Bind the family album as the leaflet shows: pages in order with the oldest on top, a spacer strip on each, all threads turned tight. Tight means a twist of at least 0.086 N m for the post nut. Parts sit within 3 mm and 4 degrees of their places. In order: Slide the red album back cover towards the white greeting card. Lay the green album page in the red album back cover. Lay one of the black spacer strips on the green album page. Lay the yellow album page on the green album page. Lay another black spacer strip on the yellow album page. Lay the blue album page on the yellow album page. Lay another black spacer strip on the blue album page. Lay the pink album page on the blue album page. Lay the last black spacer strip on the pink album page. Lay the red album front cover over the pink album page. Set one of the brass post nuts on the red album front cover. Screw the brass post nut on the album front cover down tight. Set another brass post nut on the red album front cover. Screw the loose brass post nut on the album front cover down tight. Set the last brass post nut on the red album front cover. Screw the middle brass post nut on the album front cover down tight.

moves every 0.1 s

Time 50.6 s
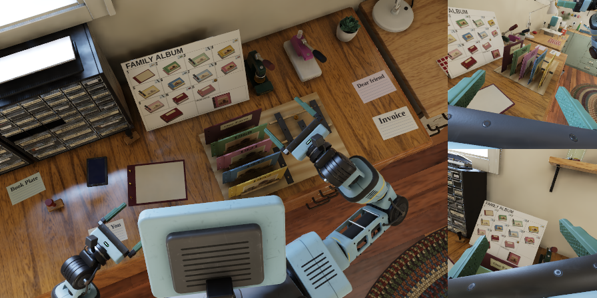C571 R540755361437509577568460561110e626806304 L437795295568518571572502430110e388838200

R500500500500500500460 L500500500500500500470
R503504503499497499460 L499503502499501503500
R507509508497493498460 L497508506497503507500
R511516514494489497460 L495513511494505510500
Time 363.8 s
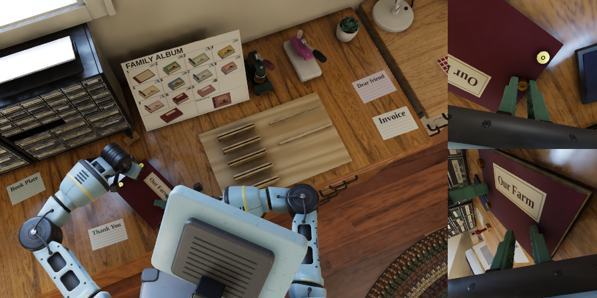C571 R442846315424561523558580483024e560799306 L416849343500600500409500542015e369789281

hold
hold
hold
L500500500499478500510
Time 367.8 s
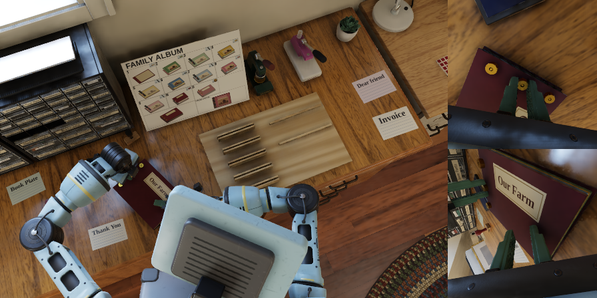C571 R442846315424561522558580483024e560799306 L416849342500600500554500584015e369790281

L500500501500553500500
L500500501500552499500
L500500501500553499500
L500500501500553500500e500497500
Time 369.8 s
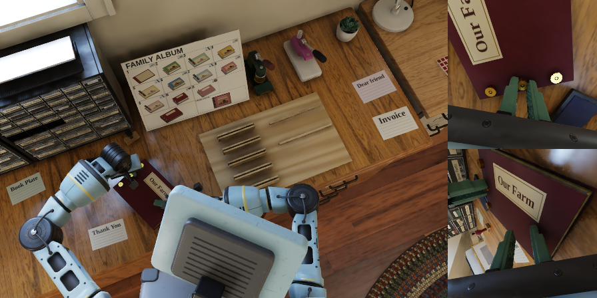C571 R442846315424561522558580483024e560799306 L416849343500600501403500477015e369789281

L500500500500553500500
L500500500499553500500
L500500500499549500500e501497501
L500500500500531500500
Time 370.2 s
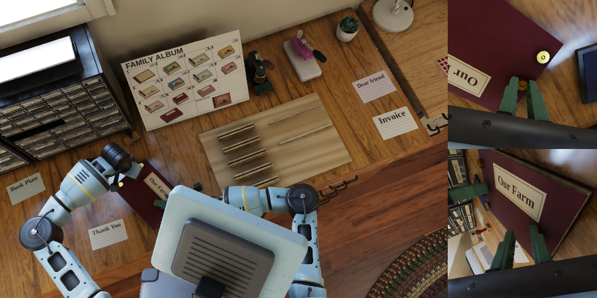C571 R442846315424561522558580483024e560799306 L416849343500600500412500547015e369789281

hold
hold
hold
L500500500500478500510
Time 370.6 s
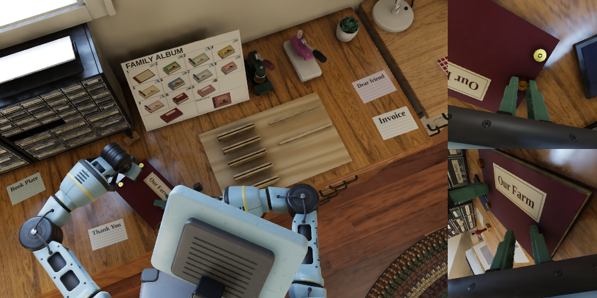C571 R442846315424561522558580483024e560799306 L416849343500600500412500548015e369789281

L500500500500457500508
L500500500499449500500
L499500501499448500500e500498500
L500500501500447500500
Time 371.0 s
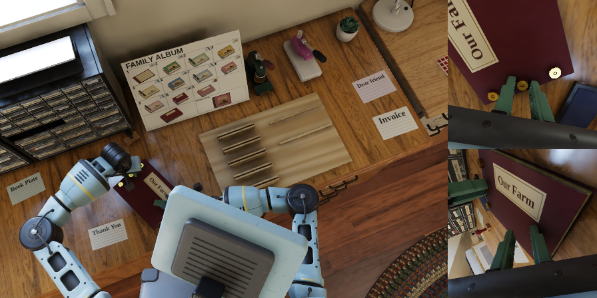C571 R442846315424561523558580483024e560799306 L416849343500600500403500474023e369789281

L500500500500447500500
L500501500500447500500
L499501501500447500500
L500501501500447500500e500499500
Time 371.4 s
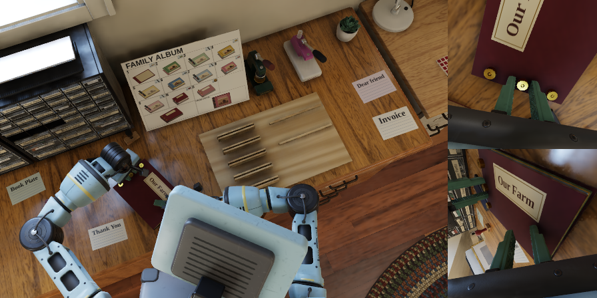C571 R442846315424561523558580483024e560799306 L416849343501600500441500419023e369790281

L500500500500447500500
L500500500500448500500
L499501500499448500500
L499501501499448500500
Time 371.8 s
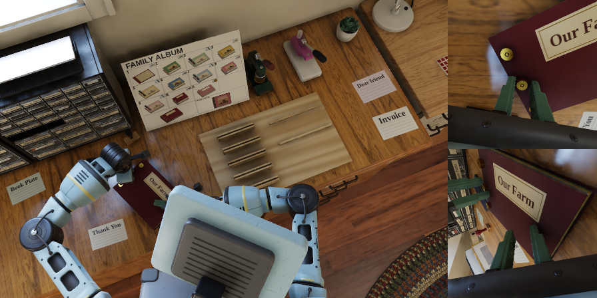C571 R442846315424561523558580483024e560799306 L416849342501600500515500401023e369790281

L500500501500447500500e500499500
L500500500500447501500
L500500500500447500500
L500501500500448500500
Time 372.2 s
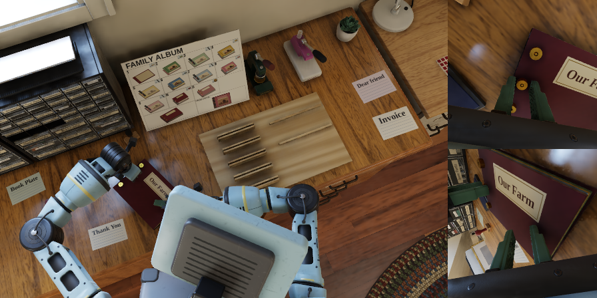C571 R442846315424561523558580483024e560799306 L416849343501600500586500449023e369790281

L500501500500447500500e501498502
L500500501499447500500
L500500501499448500500
L500500501500447500500
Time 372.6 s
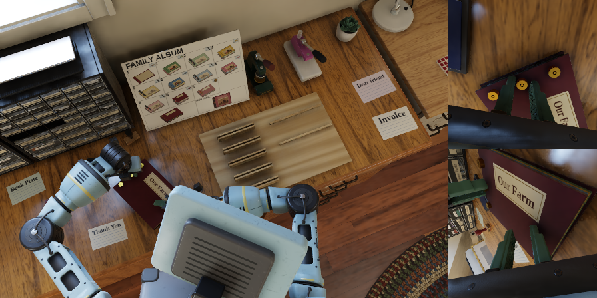C571 R442846315424561523558580483024e560799306 L416849343501600500597499524023e369790281

L500501500500447501500
L499501500500447501500e500499500
L500501501500447500500
L500500501500448500500
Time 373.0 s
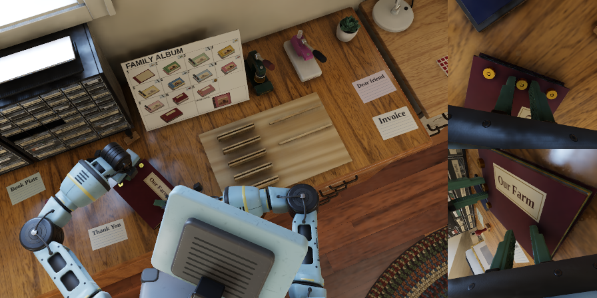C571 R442846315424561523558580483024e560799306 L416849343500600500552500586023e369790281

L499501500499447500500
L500500500500448500500e499499499
L500500500500448500500
L500500501500447500500
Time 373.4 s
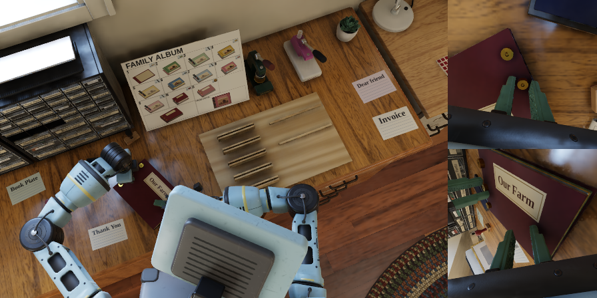C571 R442846315424561523558580483024e560799306 L416849342500600500477500597023e369790281

L500501501499454500494
L500501501500490500500
L500501500500527500500
L500500500500545500494e499496499
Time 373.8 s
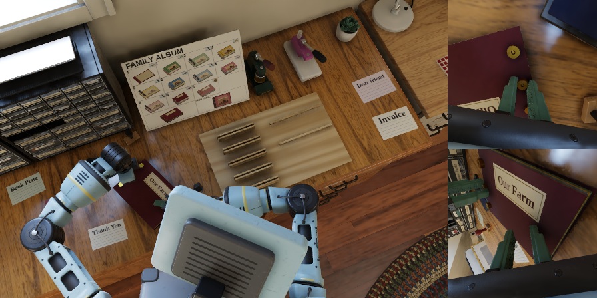C571 R442846315424561523558580483024e560799306 L416849343500600500477500597015e369791281

L500500500500549500500
L500500500500550500500
L500500500500549500500
L500500500500549499495
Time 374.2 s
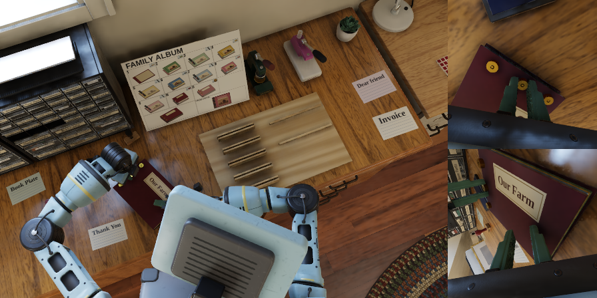C571 R442846315424561522558580483024e560799306 L416849342500600500547500588015e369791281

L500500501500549499504
L500500501500549500500e499496499
L500500501500549500500
L500500501500546500500
